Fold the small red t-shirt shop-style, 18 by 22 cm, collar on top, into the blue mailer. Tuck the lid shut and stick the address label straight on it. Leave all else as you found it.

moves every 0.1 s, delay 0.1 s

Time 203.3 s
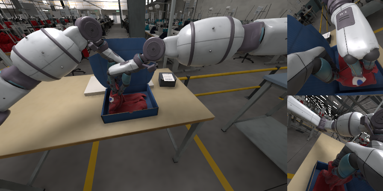C539 R469572343472596493404472505000t519546653i530563655m506562655e619511323 L464572372477597495415478453000t521457654i530437655m506438653e379557293

R512511503499500503500 L512511503500500502500
R512510503499500503500 L511510502500500503500
R512512502499500503500 L511510502
R512511502500500503500 L512511502500499502500e508499506
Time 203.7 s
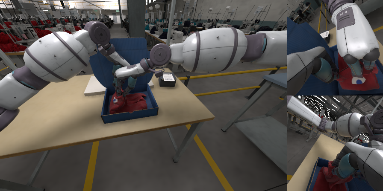C539 R474576345467594492405468505000t519546653i530563655m506562655e625518321 L469576374474596494416474452000t521457654i530437655m506438653e383557295

R512511502500500503500 L512511503500499502500
R511511502499500503500 L511510503500499503500
R510511502 L509510502
R509511502499500502500 L508510501500500502500
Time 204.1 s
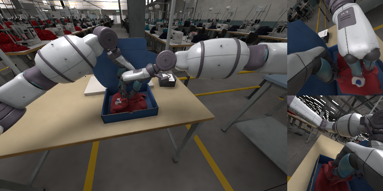C539 R478580345463593492407464505000t519546653i530563655m506562655e630525318 L473581375471595494418471451000t521457654i530438655m506438653e386558298

R507510501500500502500 L507510501500500502500
R507511501500500502500 L507510501500500502500
R507510502500500503500 L507510502500499502500
R508511502499500503500 L508510502500499502500
